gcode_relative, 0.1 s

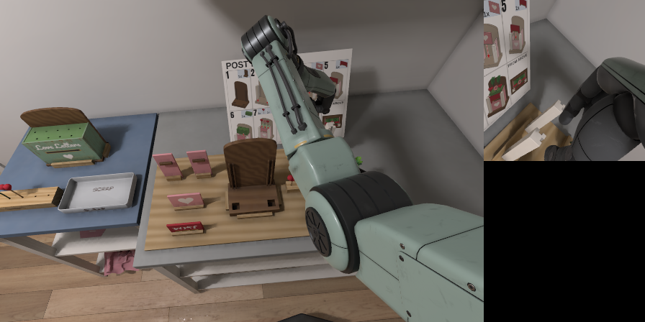R 705 -137 1038, -2 -2 -100, -2 -100 2, 19, tips 20 28 148, 21 79 149, 8 52 88, -13 48 79. Base. Camera 283 143 1506, 56 -12 -82, -28 -96 -5

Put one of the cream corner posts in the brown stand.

G91 G1 X0.3 Y-4.4 Z-7.9 A0.2 B0.0 C-3.3 S22.3
M100 (thumb) -0.2 1.9 0.1
